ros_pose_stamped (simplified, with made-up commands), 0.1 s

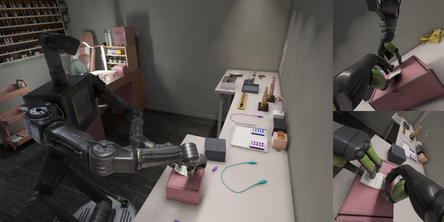R 620 -150 107, -8 4 -100, 44 90 1, 32, tips 15 23 124, 23 70 125, 6 70 125, -10 40 67, -21 39 60. L 554 -117 113, 63 -13 -76, -75 17 -64, 17, tips 15 -29 124, 24 -61 125, 6 -61 125, -10 -41 62, -22 -40 55. Base. Camera 587 -840 774, -9 88 -46, 100 7 -5
right_pose: {position: {x: 0.6202, y: -0.1499, z: 0.1073}, orientation: {x: -0.226, y: -0.973, z: -0.013, w: 0.042}}
right_gripper: {position: 0.0318}
right_thumb: {thumb_x: 0.0151, thumb_y: 0.0235, thumb_z: 0.1241}
right_index: {index_x: 0.0234, index_y: 0.0703, index_z: 0.1254}
right_middle: {middle_x: 0.0062, middle_y: 0.0704, middle_z: 0.1251}
right_ring: {ring_x: -0.0098, ring_y: 0.0400, ring_z: 0.0666}
right_little: {little_x: -0.0213, little_y: 0.0395, little_z: 0.0597}
left_pose: {position: {x: 0.5535, y: -0.1166, z: 0.1128}, orientation: {x: -0.589, y: 0.732, z: -0.266, w: 0.217}}
left_gripper: {position: 0.0168}
left_thumb: {thumb_x: 0.0151, thumb_y: -0.0291, thumb_z: 0.1243}
left_index: {index_x: 0.0239, index_y: -0.0610, index_z: 0.1251}
left_middle: {middle_x: 0.0058, middle_y: -0.0609, middle_z: 0.1247}
left_ring: {ring_x: -0.0102, ring_y: -0.0407, ring_z: 0.0621}
left_little: {little_x: -0.0219, little_y: -0.0397, little_z: 0.0555}
base: {forward: 0.0000, left: 0.0000, turn_left: 0.000}

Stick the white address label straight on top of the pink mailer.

right_pose: {position: {x: 0.6202, y: -0.1503, z: 0.1073}, orientation: {x: -0.226, y: -0.973, z: -0.013, w: 0.042}}
right_thumb: {thumb_x: 0.0152, thumb_y: 0.0234, thumb_z: 0.1241}
right_index: {index_x: 0.0234, index_y: 0.0705, index_z: 0.1255}
right_middle: {middle_x: 0.0062, middle_y: 0.0701, middle_z: 0.1250}
right_ring: {ring_x: -0.0099, ring_y: 0.0401, ring_z: 0.0667}
right_little: {little_x: -0.0207, little_y: 0.0395, little_z: 0.0601}
left_pose: {position: {x: 0.5513, y: -0.1164, z: 0.1127}, orientation: {x: -0.589, y: 0.732, z: -0.265, w: 0.217}}
left_gripper: {position: 0.0183}
left_thumb: {thumb_x: 0.0154, thumb_y: -0.0274, thumb_z: 0.1245}
left_index: {index_x: 0.0239, index_y: -0.0615, index_z: 0.1252}
left_middle: {middle_x: 0.0058, middle_y: -0.0611, middle_z: 0.1247}
left_ring: {ring_x: -0.0102, ring_y: -0.0407, ring_z: 0.0641}
left_little: {little_x: -0.0219, little_y: -0.0397, little_z: 0.0575}
base: {forward: 0.0001, left: -0.0002, turn_left: 0.000}
